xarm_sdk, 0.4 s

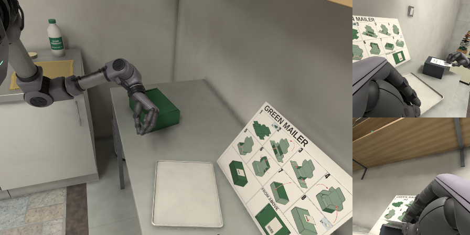R 457 -299 82, 38 86 -35, 47 15 87, 0, tips 15 40 123, 21 51 124, 5 55 125, -11 40 58, -27 39 53. L 395 149 171, -31 -63 -71, -83 55 -13, 0, tips 15 -41 124, 21 -51 125, 5 -49 125, -12 -41 60, -27 -38 55. Base. Camera 326 -521 722, 22 78 -59, 97 -22 7
right.set_servo_cartesian([456.6, -299.3, 82.5, 112.1, -20.4, 148.1])
right.set_gripper_position(0)
right.move_thumb(15.2, 40.5, 122.9)
right.move_index(20.7, 50.7, 124.4)
right.move_middle(5.0, 55.2, 124.9)
right.move_ring(-11.5, 40.4, 58.4)
right.move_little(-27.4, 38.6, 52.8)
left.set_servo_cartesian([394.9, 149.1, 170.5, -169.8, -44.1, -130.7])
left.set_gripper_position(0)
left.move_thumb(14.8, -41.0, 123.7)
left.move_index(20.8, -51.3, 125.2)
left.move_middle(5.0, -49.1, 124.9)
left.move_ring(-11.5, -41.4, 60.2)
left.move_little(-27.3, -38.4, 54.8)
base.move(0.0, 0.0, 0.0)

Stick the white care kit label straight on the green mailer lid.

right.set_servo_cartesian([457.7, -299.5, 103.7, 112.3, -20.6, 148.0])
right.set_gripper_position(5)
right.move_thumb(17.2, 54.9, 117.2)
right.move_index(19.7, 40.8, 120.4)
right.move_middle(5.0, 46.6, 120.8)
right.move_ring(-11.5, 41.3, 56.4)
right.move_little(-27.3, 39.2, 51.4)
left.set_servo_cartesian([394.7, 149.1, 170.6, -169.8, -44.1, -130.7])
left.move_thumb(15.6, -44.9, 122.6)
left.move_index(20.7, -49.0, 124.3)
left.move_middle(5.0, -49.1, 124.3)
left.move_ring(-11.5, -41.6, 60.0)
left.move_little(-27.3, -38.4, 54.9)
